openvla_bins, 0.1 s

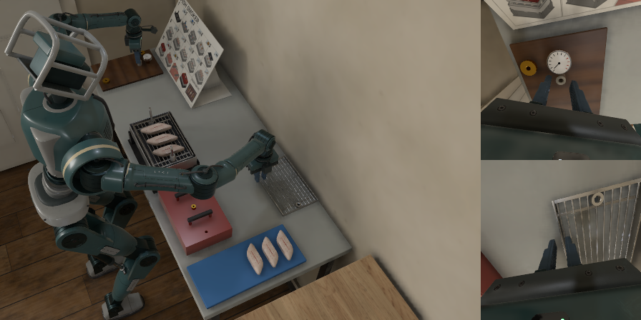R 74 64 1859, -3 63 78, 88 -35 32, 18. L -455 -458 2242, -3 63 78, 9 78 -62, 36. Base. Camera 2319, 3 -63 -78

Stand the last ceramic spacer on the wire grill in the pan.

128 128 128 128 128 128 42 128 131 132 128 128 128 84 128 128 128
